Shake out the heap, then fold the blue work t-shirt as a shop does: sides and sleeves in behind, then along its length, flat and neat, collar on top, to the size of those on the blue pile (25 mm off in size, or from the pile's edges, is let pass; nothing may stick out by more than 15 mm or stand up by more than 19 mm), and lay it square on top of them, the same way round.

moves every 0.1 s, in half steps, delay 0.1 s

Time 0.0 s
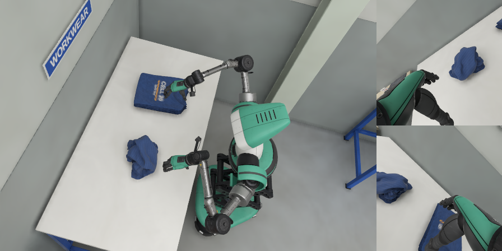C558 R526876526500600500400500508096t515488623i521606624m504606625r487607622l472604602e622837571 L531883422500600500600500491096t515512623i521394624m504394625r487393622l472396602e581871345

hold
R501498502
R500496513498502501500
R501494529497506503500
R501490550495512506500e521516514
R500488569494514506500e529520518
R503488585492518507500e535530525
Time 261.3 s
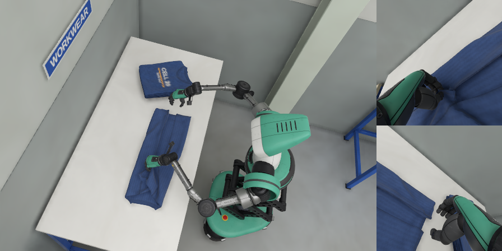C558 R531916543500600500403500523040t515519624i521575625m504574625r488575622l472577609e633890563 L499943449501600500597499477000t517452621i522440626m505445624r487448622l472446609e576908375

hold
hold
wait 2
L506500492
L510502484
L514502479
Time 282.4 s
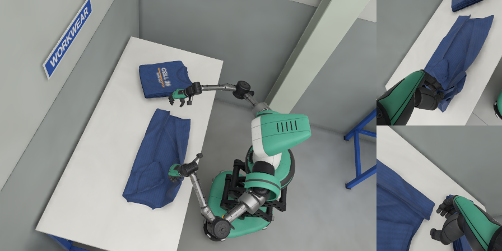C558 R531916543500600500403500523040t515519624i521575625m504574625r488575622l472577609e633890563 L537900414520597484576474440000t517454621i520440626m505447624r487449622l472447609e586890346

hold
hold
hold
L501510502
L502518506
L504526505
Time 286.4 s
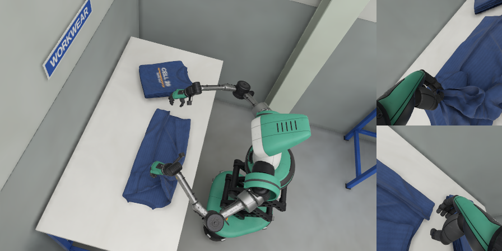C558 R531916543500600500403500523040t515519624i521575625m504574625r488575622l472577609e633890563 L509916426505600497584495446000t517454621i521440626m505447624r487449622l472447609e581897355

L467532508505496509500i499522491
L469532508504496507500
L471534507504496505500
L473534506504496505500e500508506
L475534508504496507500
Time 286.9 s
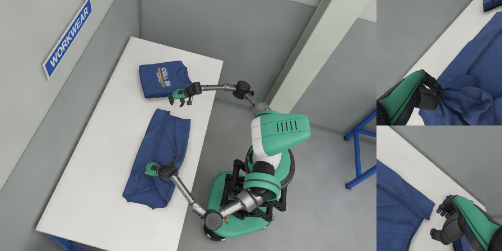C558 R531916543500600500403500523040t515519624i521575625m504574625r488575622l472577609e633890563 L500924428498600501586502449000t517454621i518440626m505447624r487449622l472447609e580901358

L477532507502496508500
L477534507502496508500
L476532505
L485520505503498503500
hold
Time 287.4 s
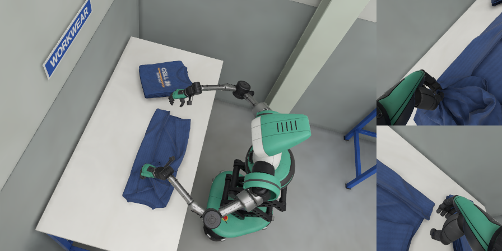C558 R531916543500600500403500523040t515519624i521575625m504574625r488575622l472577609e633890563 L493933430493600503587507452000t517454621i518440626m505447624r487449622l472447609e580904360

L500500500
hold
hold
hold
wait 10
R501516489t500503500i500497500m500498500r500497500l500496500
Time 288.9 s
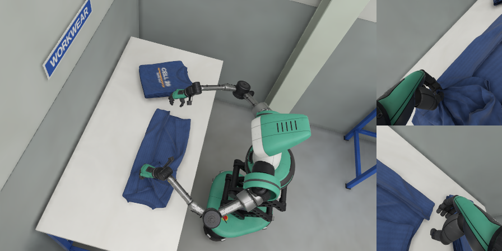C558 R531916543500600500403500523040t515519624i521575625m504574625r488575622l472577609e633890563 L492934431493600504588508452000t517454621i518440626m505447624r487449622l472447609e580904361

R500534481i500498500m500499500r500496500
R500546473t501513498i500494499m500497500
R500544473t500502500i500497500m500497500
R500542473t500509498i500495499
R501542475t499496501i500501501
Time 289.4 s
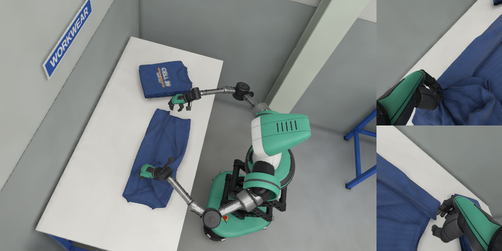C558 R531925538500600500403500523029t516527624i521570625m504571625r488571622l472573609e633893563 L492934431493600504588508452000t517454621i518440626m505447624r487449622l472447609e580904361

R501542475
R503544476
R502542480
R500538487e499508498
R501536489e500506500
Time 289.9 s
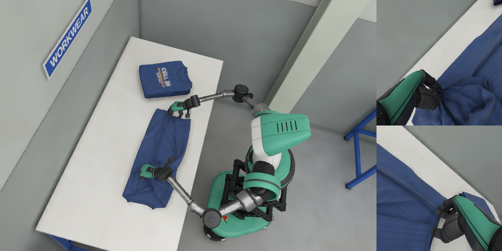C558 R531936532500600500403500523032t515524624i521571626m504570625r488571622l472573609e633897562 L492934431493600504588508452000t517454621i518440626m505447624r487449622l472447609e580904361

R502534493
R501532496
R499526498
R499524498
R502520499
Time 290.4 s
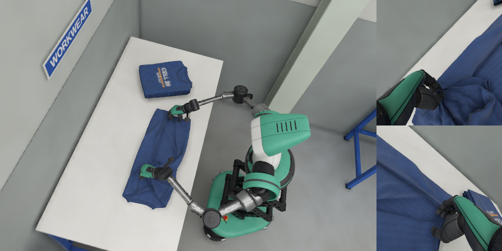C558 R531944531500600500403500523032t515524624i521571626m504570625r488571622l472573609e633899561 L492934431493600504588509453000t517454621i518440626m505447624r487449622l472447609e580904361

R501514502
hold
R500500500
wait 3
R500500500
R502502499t500502500i500497500m500498501r500497500l500497500
R504502499t500504499i500496499m500499500r500494500l500494500
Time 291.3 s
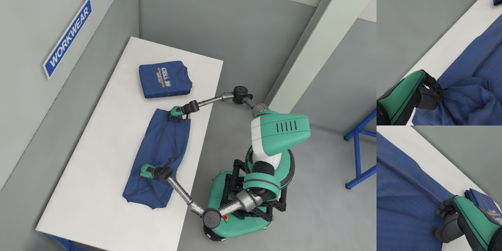C558 R531946531500600500403500523032t515524624i521571626m504570625r488571622l472573609e633900561 L492934431493600504588508452000t517454621i518440626m505447624r487449622l472447609e580904361

R506502498t501511498i500493499m500498500r500494500l500494500
R506500498t500503500i500497500m500496500r500497500l501497500
R506500498t501507498i500495499m500497499r500497500l501497500
R508498498t501517495i500490497m500493498r500496500l500496500
R508498500t503527489i500484495m500492497r500496500l500496500
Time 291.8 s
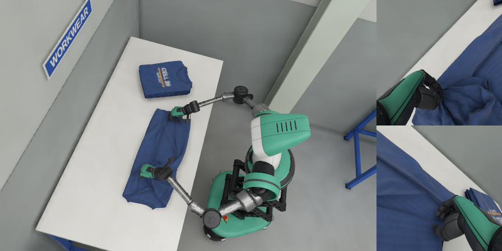C558 R532947531500600500403500523019t515531623i521564625m504566625r488565622l473567609e634901561 L492934431493600504588509452000t517454621i518440626m505447624r487449622l472447609e580904361

R506498500r500497500
R506500500t502513494i499492497m500495498r500497500l500497500
R508500498i499490497m500496500r500496500l500497500
R508500498t502510496l500497500
R506498498t502511495i500488496m500497500r500497500l500497500
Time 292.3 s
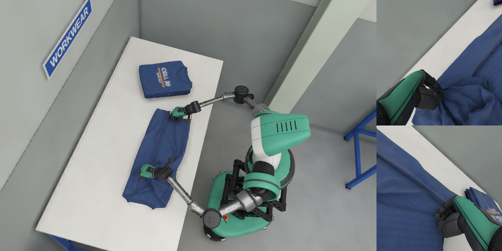C558 R534947530500600500403500523000t516549618i521556623m504557622r488559622l472561609e635901562 L492934431493600504588508452000t517454621i518440626m505447624r487449622l472447609e580904361

R506498498t502513494i499487495m500496499r500497500l500497500
Rr500497500l500497500
Rt503512495i499487495m500497499r500497500l500497500
Ri499486495m500497500
Rt500487506i500502501m500503503r500497500l500498500
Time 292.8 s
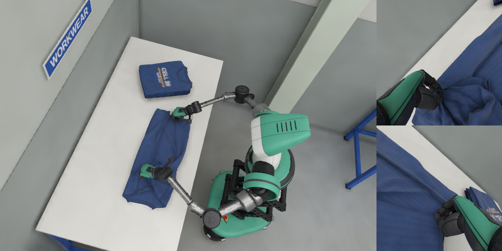C558 R535947530500600500403500523000t515551618i521556624m504554622r488554622l472556609e636901563 L492934431493600504588509452000t517454621i518440626m505447624r487449622l472447609e580904361

Rt500491506i500498501m500499503r500494500l500495500
Ri500497501m500498502
R501490504t500500502i500496500m500495500r500496499l501495500
R500482506t500504500i500494499m500494499
R500474508t500505500i500494499m500494500r500499500
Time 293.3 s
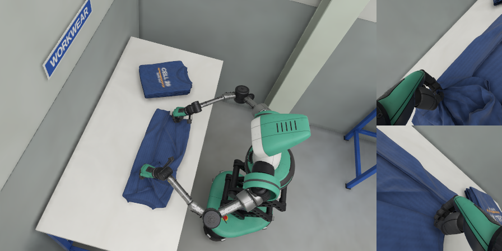C558 R535946530500600500403500523000t515542624i521554626m504553626r488548622l472551609e636900563 L492934431493600504588508452000t517454621i518440626m505447624r487449622l472447609e580905361

R500476508t500505500i500494499
R500484506t501506499m500498499
Rt502519494i499489496m501494497
Rt503530487i498483493m501491495
Rt500500499i499499500m500502500r500504500l500504500
